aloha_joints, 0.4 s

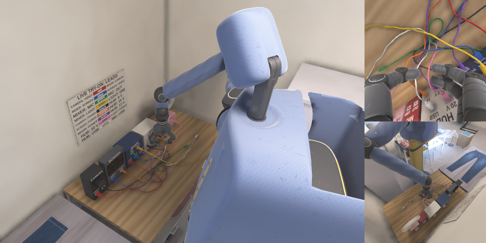R joints 64 81 -97 106 -58 -16 82, 510 -640 97, 2 -4 -100, 87 49 0, 23, tips 0 -23 158, 15 22 160, -15 22 160. Torso joints 914. Base. Camera 96 514 1234, 19 -76 -61, -96 -28 4
[1.112, 1.421, -1.699, 1.852, -1.018, -0.272, 1.437, 0.15, 0.000, -0.023, 0.158, 0.015, 0.022, 0.160, -0.015, 0.022, 0.160, 0.914, 0.000, 0.000, 0.000]

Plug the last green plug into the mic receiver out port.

[1.062, 1.488, -1.697, 1.835, -0.970, -0.241, 1.664, 0.15, 0.000, -0.023, 0.158, 0.015, 0.022, 0.160, -0.015, 0.022, 0.160, 0.914, 0.000, 0.000, 0.000]
